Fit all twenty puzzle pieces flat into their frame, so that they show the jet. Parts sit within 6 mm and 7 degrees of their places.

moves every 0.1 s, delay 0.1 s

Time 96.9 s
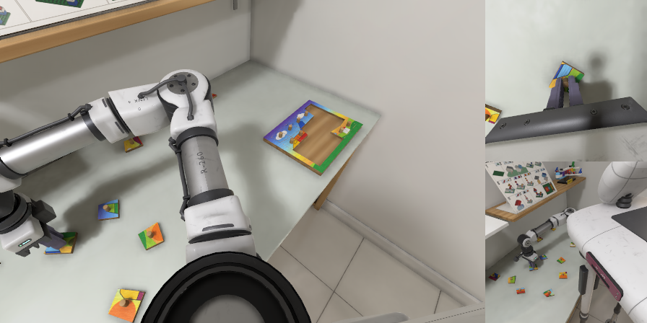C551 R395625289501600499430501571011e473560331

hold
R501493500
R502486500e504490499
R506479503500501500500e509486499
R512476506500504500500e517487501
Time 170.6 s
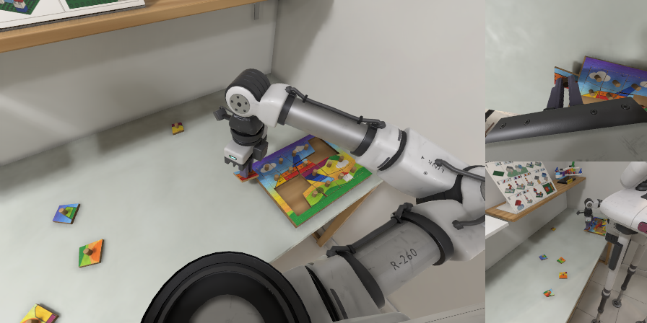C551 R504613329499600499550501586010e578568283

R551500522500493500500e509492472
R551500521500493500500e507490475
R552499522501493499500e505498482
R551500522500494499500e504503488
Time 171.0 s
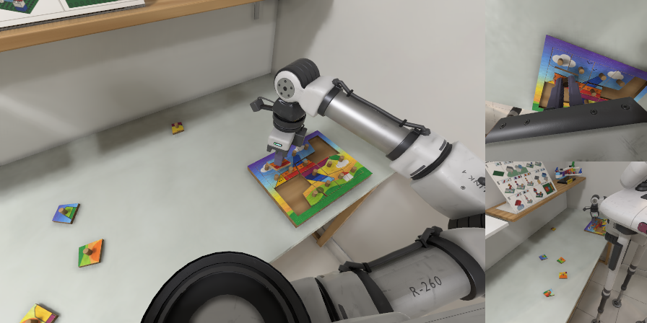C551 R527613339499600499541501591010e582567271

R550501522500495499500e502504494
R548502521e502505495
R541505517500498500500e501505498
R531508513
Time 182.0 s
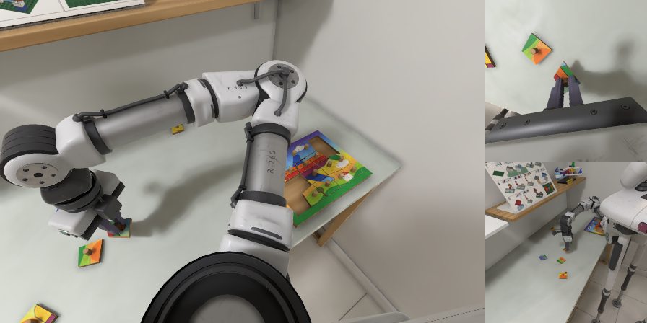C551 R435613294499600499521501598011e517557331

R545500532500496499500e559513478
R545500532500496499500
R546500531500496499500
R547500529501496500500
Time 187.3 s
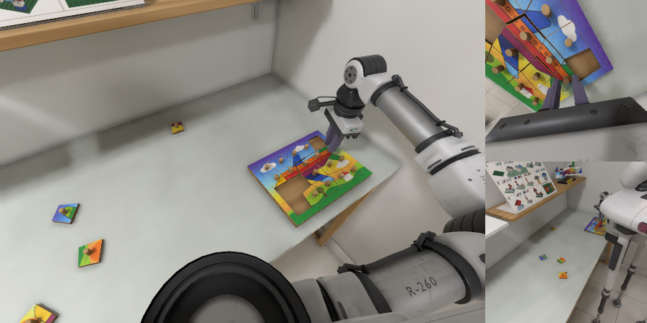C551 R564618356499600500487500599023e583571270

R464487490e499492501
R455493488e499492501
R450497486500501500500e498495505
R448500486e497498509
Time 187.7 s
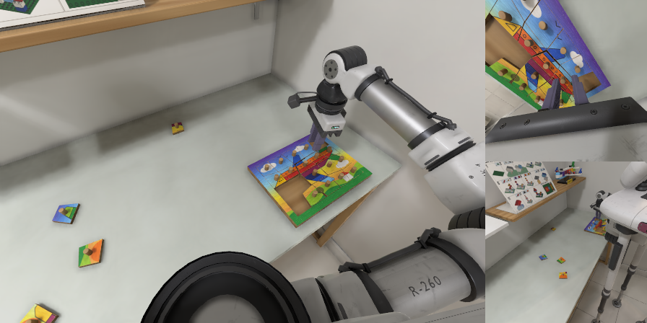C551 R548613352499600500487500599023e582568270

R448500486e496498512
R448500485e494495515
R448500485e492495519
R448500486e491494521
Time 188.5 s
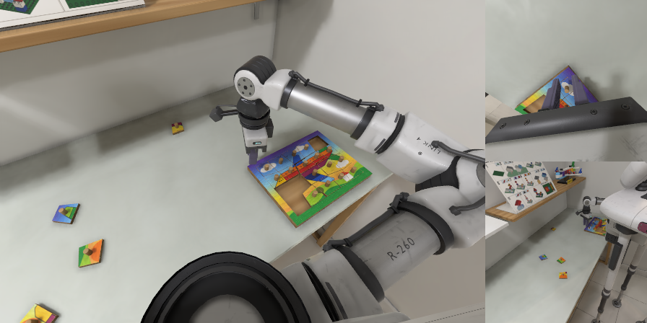C551 R503613339500600500488500599023e576563285

R448500486500500501500e477491533
R447500485e475490533
R448500485e470489534
R448500486
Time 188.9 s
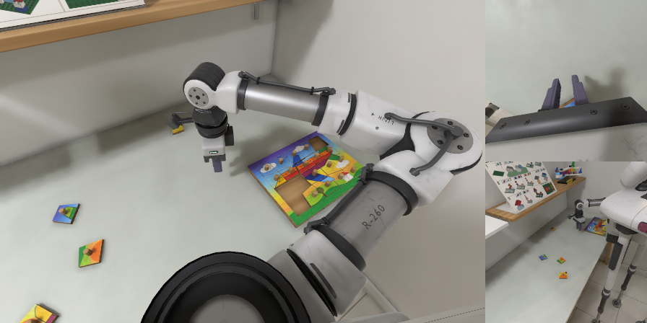C551 R480613333500600500489500599023e566559300

R448500485500501500500
R447500485e458492534
R448500485e456490530
R448500485e453492528
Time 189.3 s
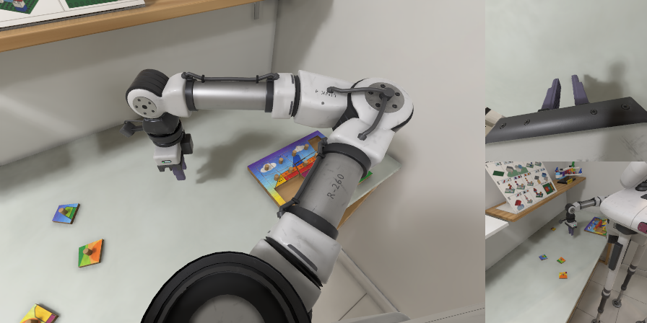C551 R458613327501600500490501599023e549555315

R448500485e451493525
R448500486e449494522
R448500486500501501500e448495518
R448500485e447495514
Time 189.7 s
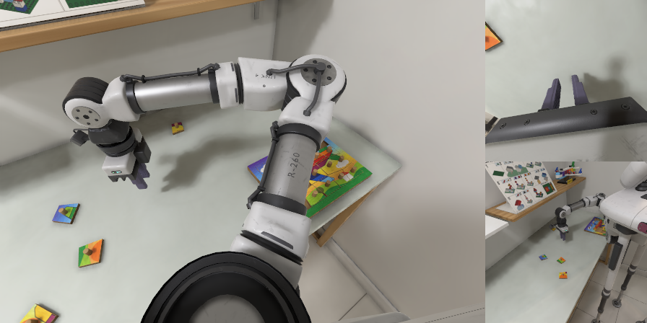C551 R435613321501600499490501599023e527552326

R448500485e446497511
R448500485e445499508
R449500485e446499504
R449500485e448501501
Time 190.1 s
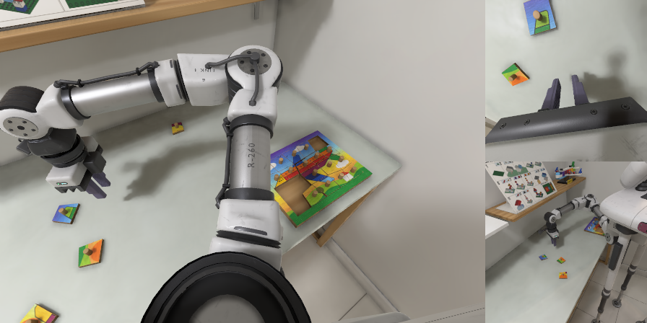C551 R413613314501600499491501600023e503550331

R450501485500501500500e448503498
R456504487e454504496
R465508490e464504495
R477510493
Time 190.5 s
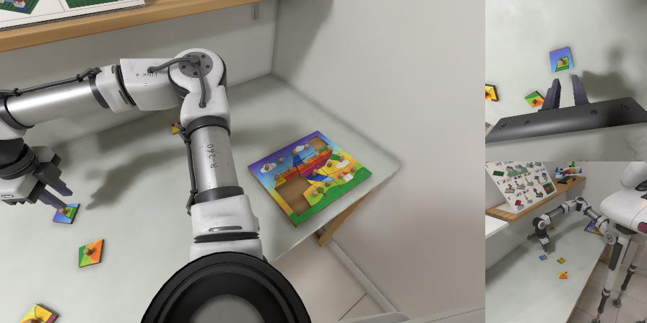C551 R393614309501600499492501600023e481551330

R488511497
R496508499
hold
R500501500
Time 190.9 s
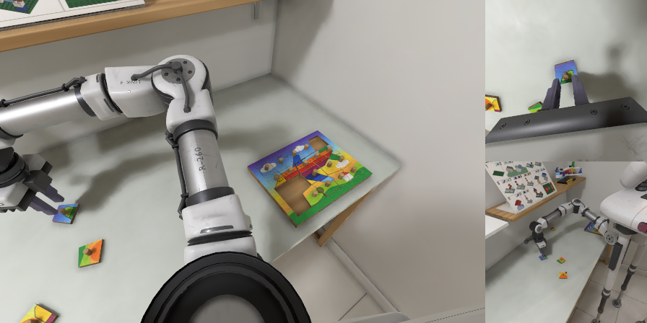C551 R388618307501600499492501600023e474553329

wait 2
R500503500
R500507500
R500511500
R500513500
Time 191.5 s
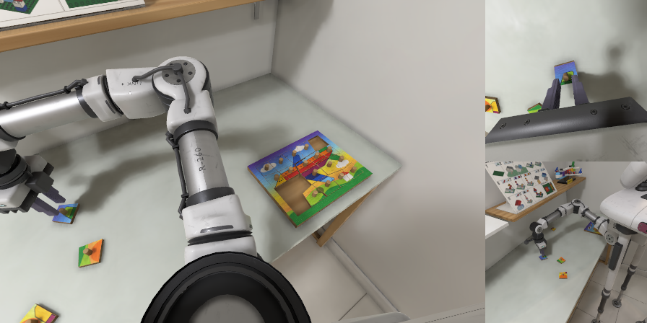C551 R388620307501600499492501600023e474554330

R500512500
R500509500500500500477
R500505500
R500502500
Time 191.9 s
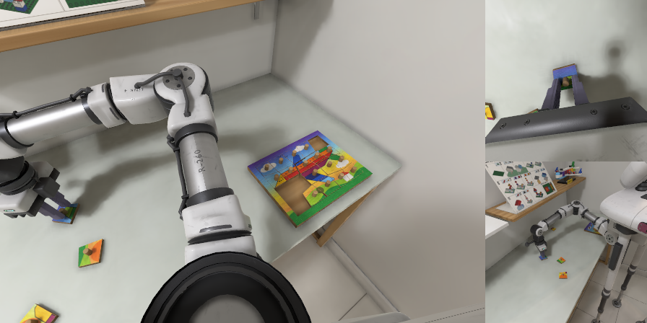C551 R388625307501600499492501600023e473557330

hold
hold
hold
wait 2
R501494500e501494499
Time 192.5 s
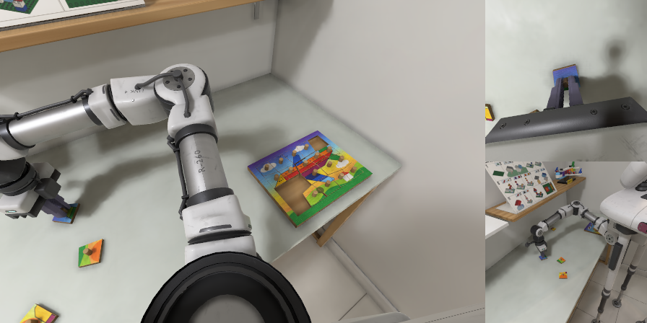C551 R388625307501600499492501600010e473557330

R501486500e502490498
R505479502e508488499
R512476504500501500500e515488500
R525479508500504500500e527488502
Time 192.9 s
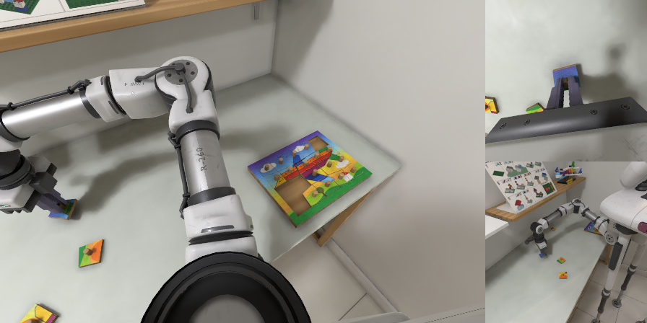C551 R390619308500600499492501600010e475554330

R536485513500507500500e539490503
R544492516499509500500e547492503
R549498517499510500500e551495501
R551500518500510500500e554497498
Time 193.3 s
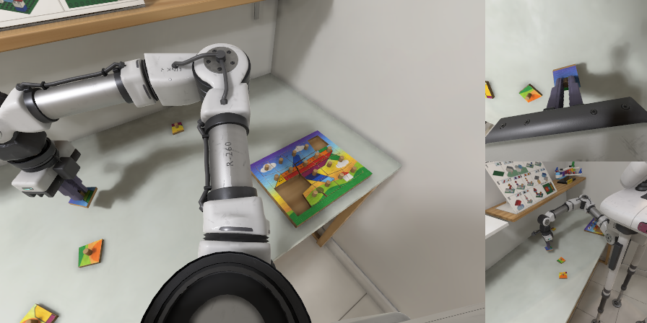C551 R406613313500600499503501600010e490550331

R551500518500510499500e553499495
R551500518500511499500e552498491
R550500518500511499500e552499488
R550500518500510500500e551499484
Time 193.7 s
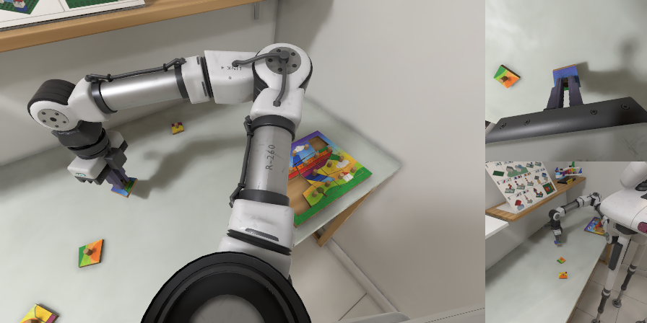C551 R428613321500600499519501598010e514549329

R551500518500510500500e551499480
R551500518500510499500e549501478
R551500518500510499500e546503476
R551500517500510500500e545504473
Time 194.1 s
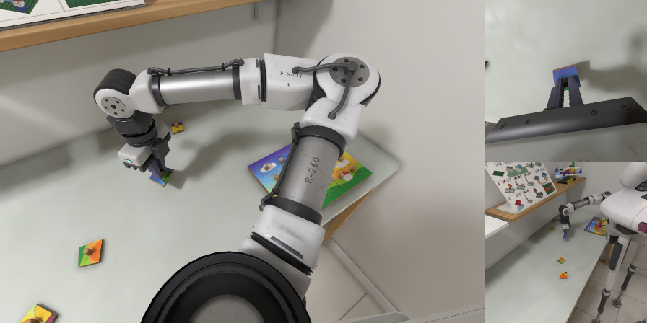C551 R450613328500600499533501594010e536548321

R551500517500510500500e541504471
R551501518500511499500e538503470
R551500518500511499500e534504470
R551500518500510500500e531505469
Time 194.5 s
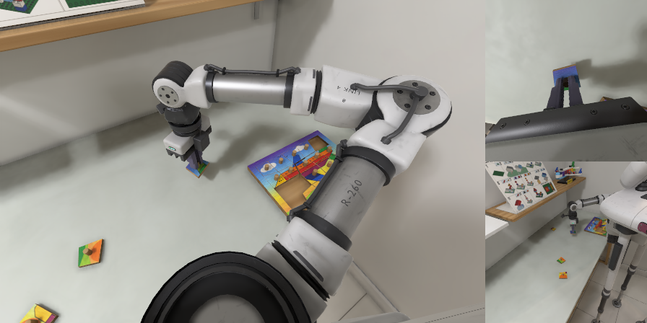C551 R472613336500600499548501588010e555551308

R551500518500510500500e528505469
R551500518500510499500e524504471
R551500517500510499500e521504472
R551500517500511499500e518504474
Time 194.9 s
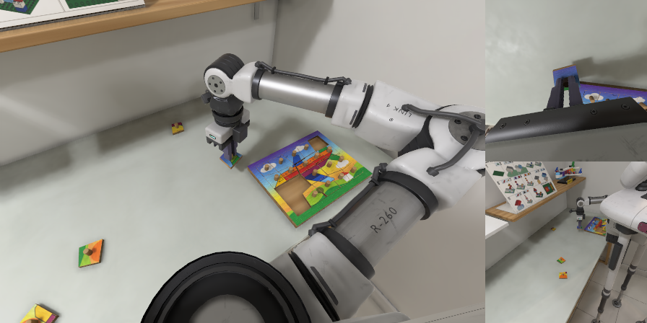C551 R494613343499600499560501580010e567553295

R551500517500511500500e515504476
R550500517500510500500e513504478
R550500518500510500500e510503481
R550500518500510499500e509503483
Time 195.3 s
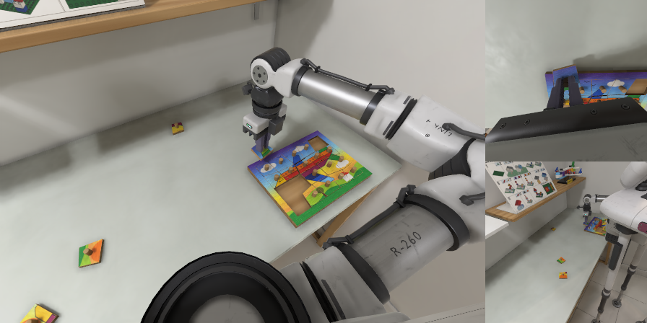C551 R516613351499600499572501569010e574555284

R551500517500510499500e507504487
R551500517500511499500e506504489
R550500517500510500500e504503492
R549501517501508500500e503504495
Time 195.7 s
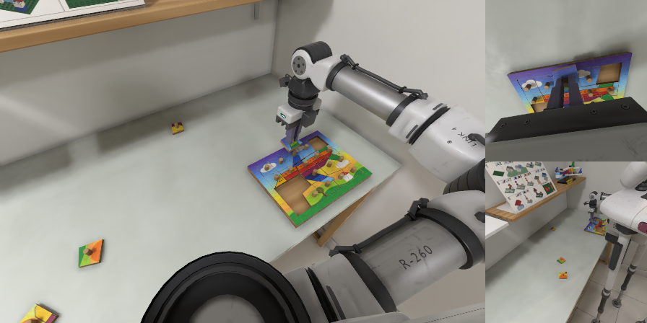C551 R538613358499600499582501557010e577557279

R547502516501506499500e502505498
R539505514500503499500e500505503
R529508511e500506503
R517509507
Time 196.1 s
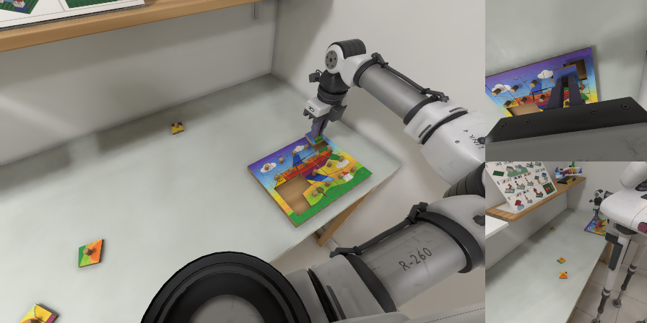C551 R556615365499600499586501551010e578559278

R508509503
hold
R500502500500501500500
hold
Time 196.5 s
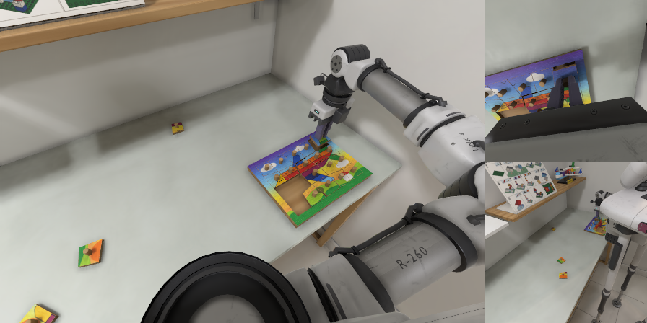C551 R560618366499600500586501551010e578561279

R500500500
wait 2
R500504500
R500508500
R500510500
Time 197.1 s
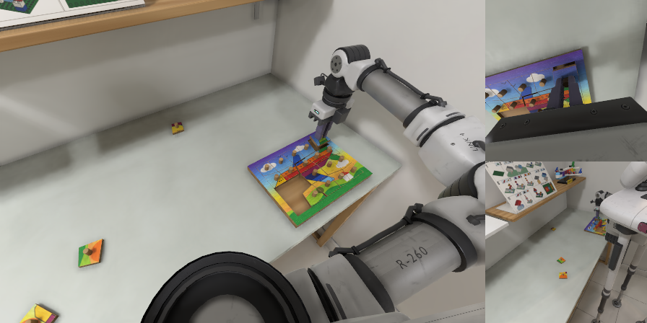C551 R560618366499600500586501550010e578561279

R500509500
R500507500
R500505500
R500504500
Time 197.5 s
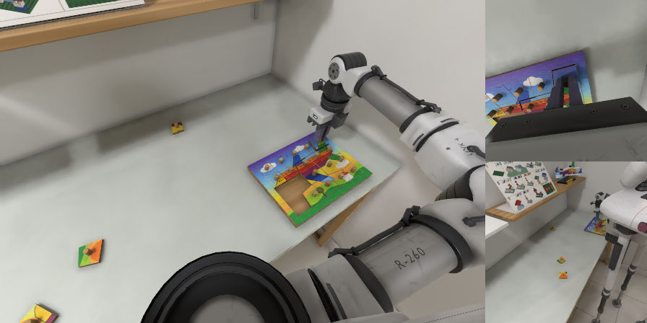C551 R560622366499600500586501550010e579563279

hold
hold
hold
R500500500500500500512
hold
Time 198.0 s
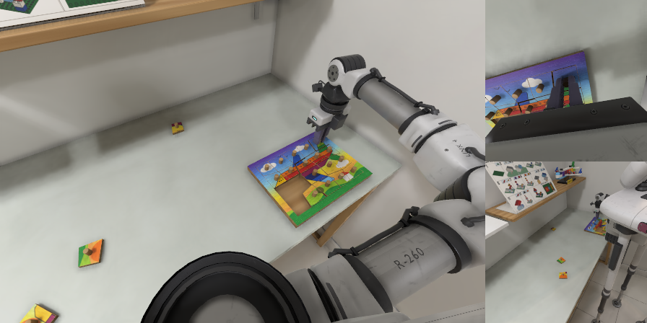C551 R560623366499600500586501550010e579564279

hold
hold
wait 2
R500497500
R499490499
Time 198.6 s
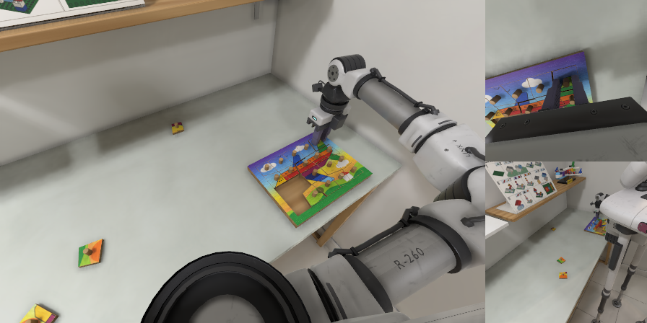C551 R560623366499600500586501550022e579564279

R495483497e499488497
R488478493
R478480487
R466488481e501490491
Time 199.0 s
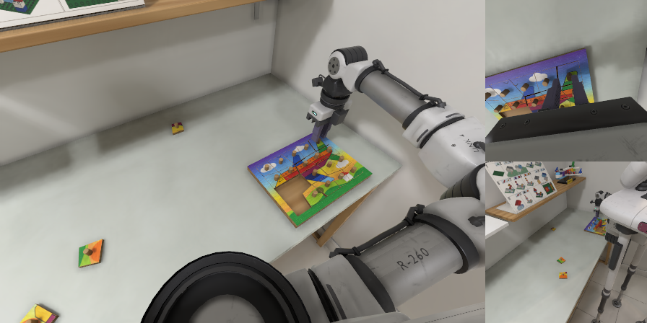C551 R557617364499600500586501550022e578560278

R457494476e501490491
R453498473e500492494
R452500473500500500500e500493495
R452500473e498492499
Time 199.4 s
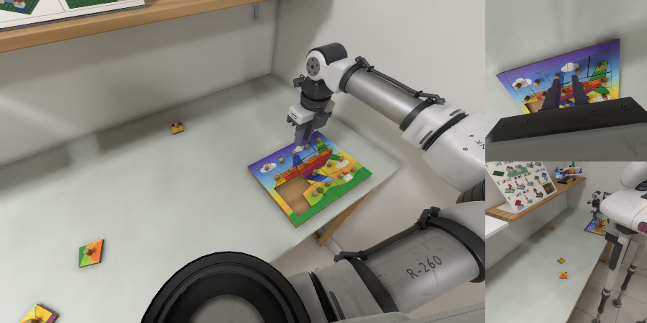C551 R540613355500600500586500550022e579556274

R452500472e497493503
R451500473e497495506
R451500473e494493510
R451500472e492491513
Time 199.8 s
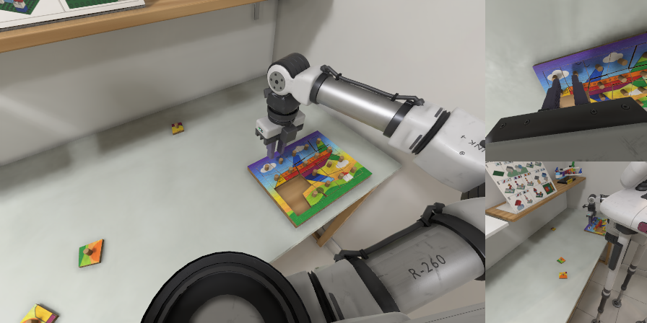C551 R519613343500600500586500550022e577553275

R451500472e490490517
R451500473e487490521
R451500473e487500527
R451500473e486508533
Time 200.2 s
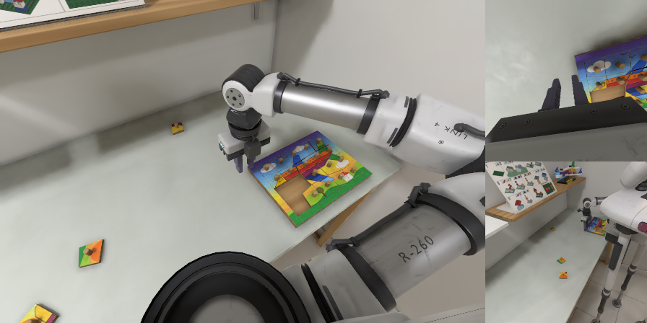C551 R498613331501600500587500550022e573548282

R452500473500500501500
R452500472
R451500472e468497539
R451500472e463504543
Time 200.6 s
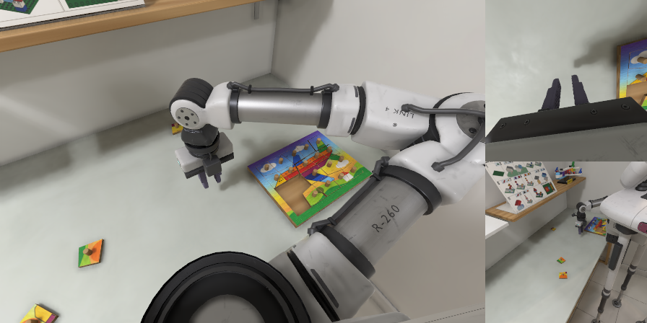C551 R478613319501600500587500550022e564548297

R451501472
R451500472e451501540
R452500472e447506539
R452500472e443500533
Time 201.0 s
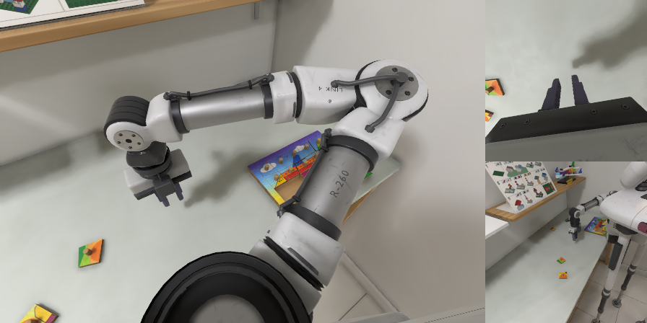C551 R456613307501600500587499550022e545548315

R451500472e439494526
R451500472e437505525
R452501472e436508520
R453501472e437500511
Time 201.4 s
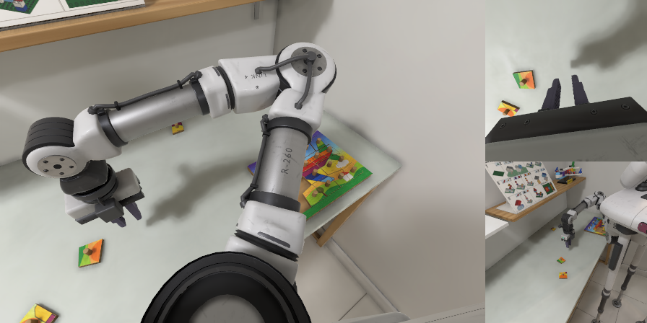C551 R436613295501600500587499550022e518548328

R458503475e444496504
R466507480e455498501
R478511487
R489511493
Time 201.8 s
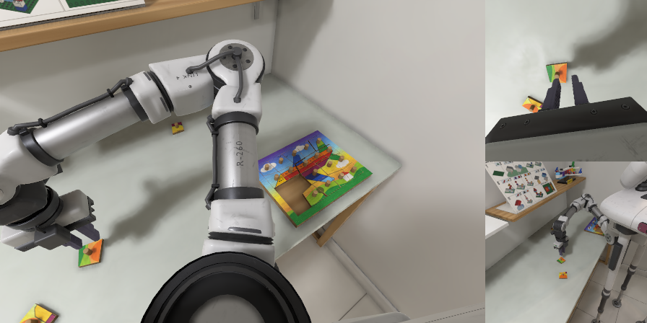C551 R418615285501600500587499550022e493548331

R496508497
hold
hold
hold
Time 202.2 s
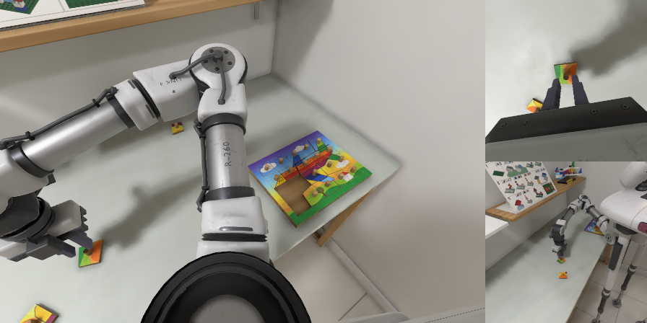C551 R415618283501600500587499550022e489549331

R500503500
R500507500
R500511500
R500513500
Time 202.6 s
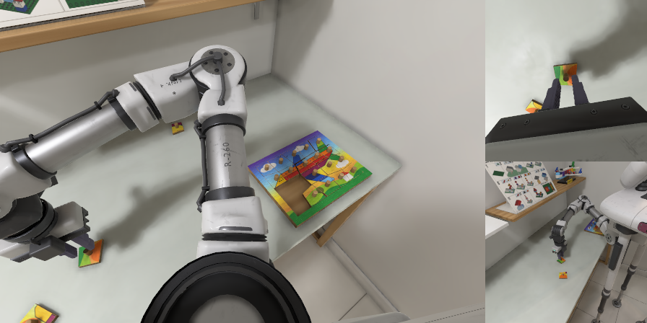C551 R415620283501600500587499550022e489550331

R500512500
R500509500499500500477
R500505501
R500502501500500500500
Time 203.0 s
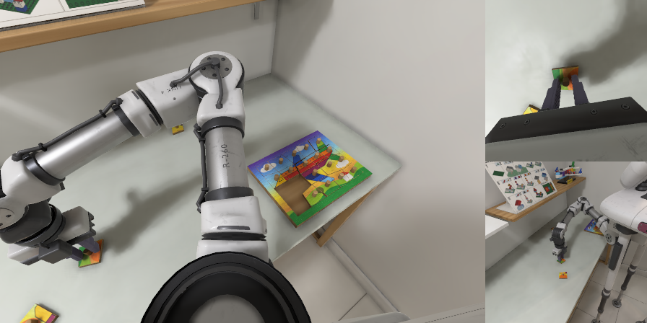C551 R415625283501600499587500550022e488553332

R500501500
hold
hold
hold
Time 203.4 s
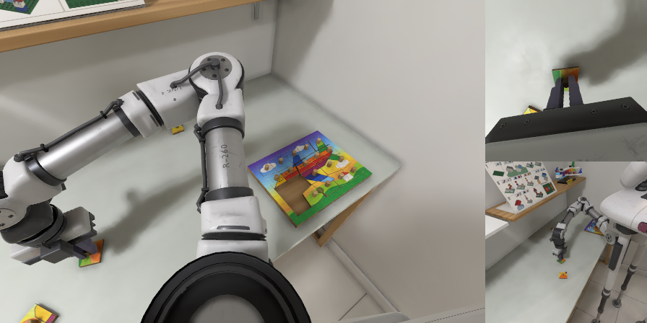C551 R415625283501600499587500550011e488553332

hold
R500493500
R501485501e503491497
R504479504500499500500e510488497
R510476509500496500500
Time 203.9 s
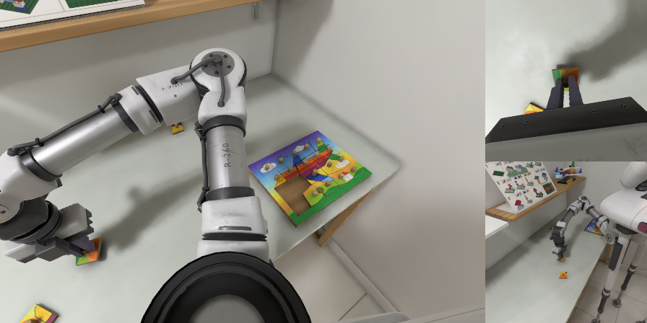C551 R415621283501600499586500550011e489551332

R519479517500491500500
R527486523500486500500
R532494527500483500500
R535498528500482500500
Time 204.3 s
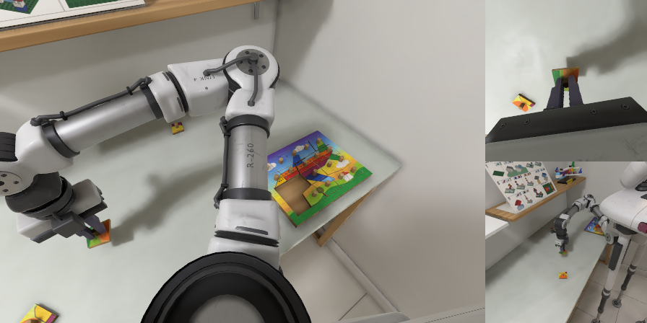C551 R424613291500600499577501563011e501550331

R538500527500481499500e550513494
R539500525501481499500
R539500524501481500500
R540501523500481500500
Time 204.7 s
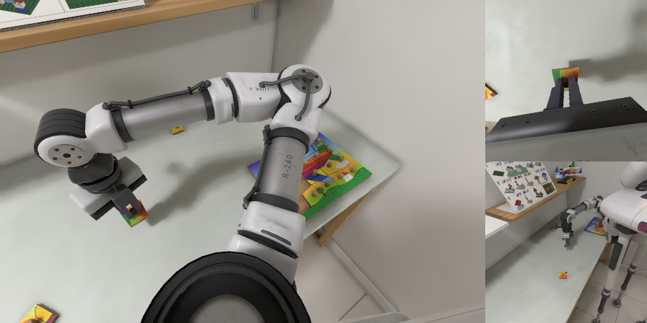C551 R440613302500600499557501582011e523557329

R542500521500481499500
R542500518500481499500
R543500517500481499500e545514473
R544500515500481499500e544511469
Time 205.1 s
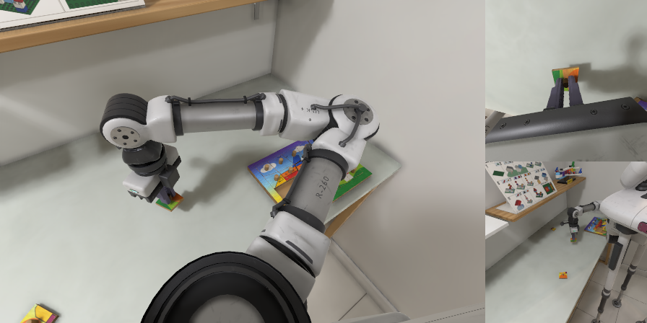C551 R458613311500600499531501595011e544566321

R545500513501481500500e542501462
R545500511501481500500e541501459
R545500509500481499500e537500458
R545500507500480499500e534498455
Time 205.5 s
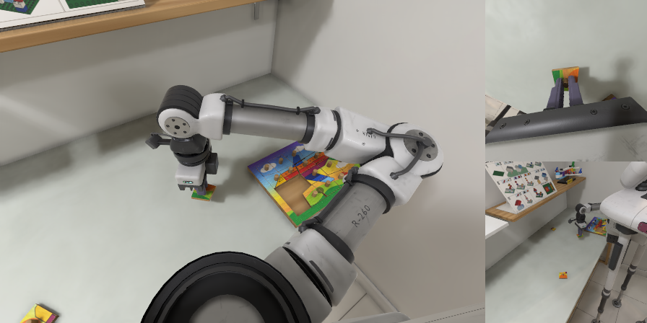C551 R478613316499600500503500600011e563569305

R546500504500480500500e530500452
R546500502500481500500e527496449
R546500501500481499500e524500450
R547500499500481499500e520501449
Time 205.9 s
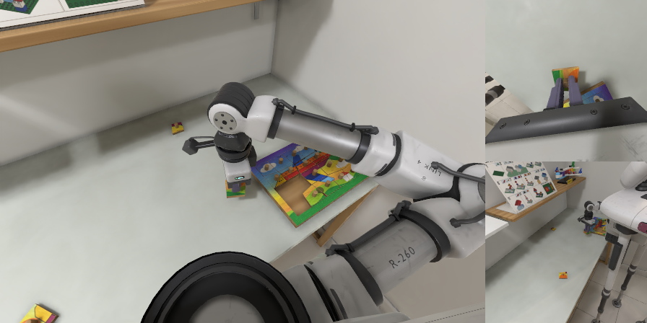C551 R497613317499600499475500597011e577568284

R547500497500481500500e516500447
R547500495500481500500e512502448
R547500493500481499500e509498447
R546501492500484499500e506499449
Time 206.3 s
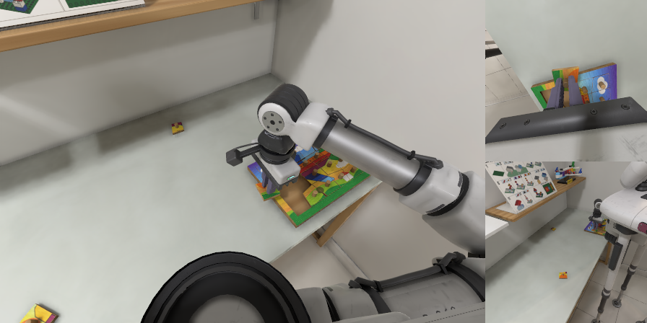C551 R517613316499600499449500586011e584569261

R540504492500490499500e503506459
R532508493500495500500e501513469
R519510495e500510481
R509510498
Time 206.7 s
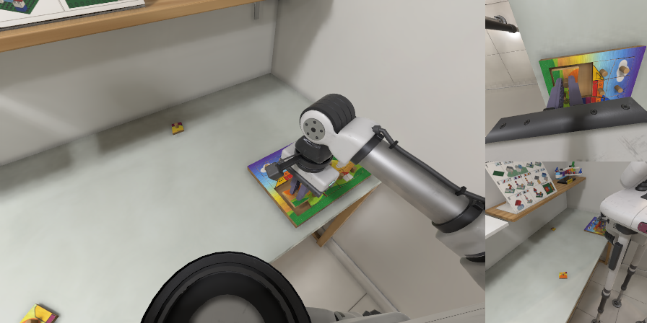C551 R533616312499600500438500578011e586572243

hold
R501502500
hold
hold
hold
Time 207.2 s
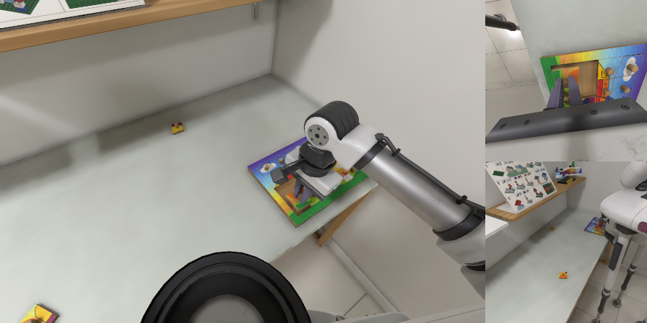C551 R535618312499600500438500578011e586574240

R499504499500500499500
R499508498
R500508499
R501505500
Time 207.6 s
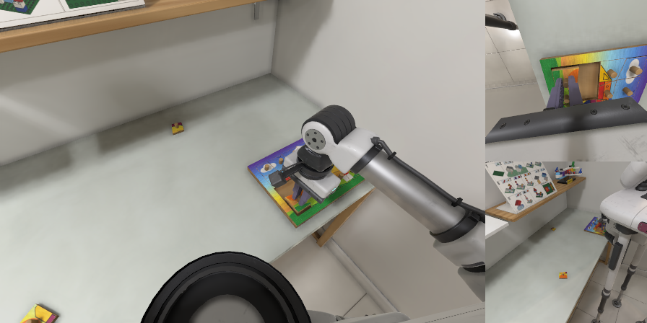C551 R534620311500600499438500578011e586574240

R500505500
R500505500
R500505499
R501504499
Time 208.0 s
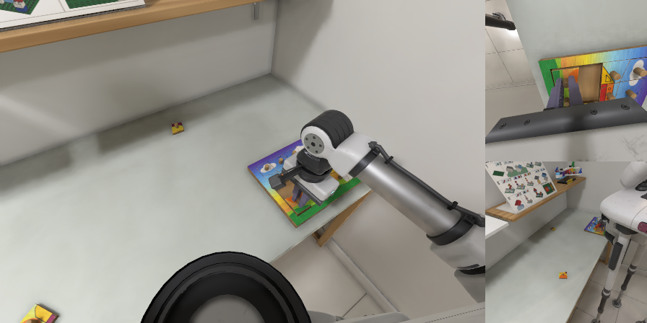C551 R534622311500600500438500578011e586576240

R501503498
R501502498
R501501499
R501500500500500499500
